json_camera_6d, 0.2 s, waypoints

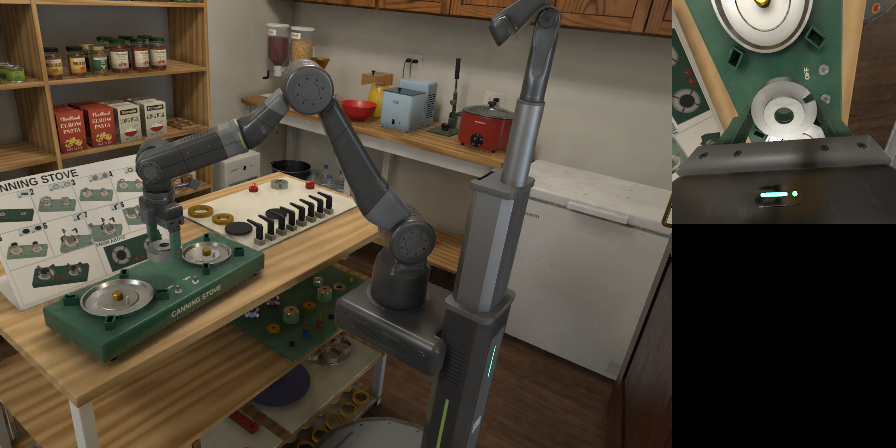R -409 56 1228, -6 90 42, 76 31 -56, 81. Base. Camera 732, 7 -91 -42
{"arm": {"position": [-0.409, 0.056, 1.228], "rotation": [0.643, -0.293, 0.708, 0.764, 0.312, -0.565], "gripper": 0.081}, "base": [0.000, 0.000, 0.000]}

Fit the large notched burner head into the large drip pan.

{"arm": {"position": [-0.438, 0.073, 1.186], "rotation": [0.748, -0.238, 0.619, 0.661, 0.352, -0.663], "gripper": 0.071}, "base": [0.000, 0.000, 0.000]}
